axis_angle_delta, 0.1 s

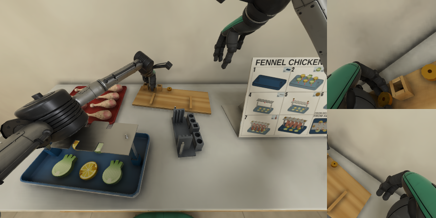R 571 -199 255, -1 1 -100, 100 -1 -1, 42, tips 15 19 124, 24 75 125, 6 76 125, -10 41 66, -21 39 60. L 737 64 32, 0 0 -100, -100 0 0, 22, tips 15 -27 125, 24 -63 125, 6 -65 126, -10 -40 66, -21 -39 60. Base. Head 0 34. Camera 168 0 424, 71 0 -71, 0 -100 0

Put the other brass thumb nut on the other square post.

right position: 0.0 0.0 0.0; gripper: 4.2; thumb: 0.0 0.0 0.0; index: 0.0 -0.1 0.0; middle: 0.0 0.0 0.0; ring: 0.0 0.0 0.0; little: 0.0 0.0 0.0
left position: 0.0 0.0 0.0; gripper: 0.5; thumb: 0.1 -1.0 -0.3; index: -0.1 0.5 -0.1; middle: 0.0 0.4 -0.2; ring: 0.0 0.0 -0.3; little: 0.1 0.0 -0.3
base: 0.0 0.0 0.0
head: -0.1 0.0
